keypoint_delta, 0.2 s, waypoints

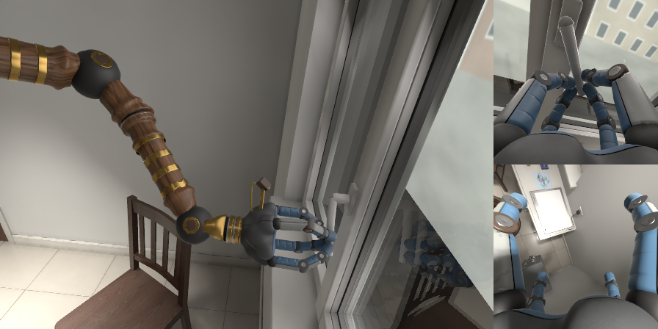R -276 175 -365, 49 80 34, 50 6 -86, 195, tips 0 -110 179, 109 0 179, 0 109 179, -109 0 179. L 200 438 452, 100 -1 -10, -5 -90 -43, 17, tips 0 25 178, 11 -3 172, -2 -11 172, -19 13 175. Camera 1823, 4 50 86, 100 -7 0

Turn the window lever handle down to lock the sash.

R501499504500501499500500499 L505504535502517512500486503t500479488i486503490m502514490r524488485
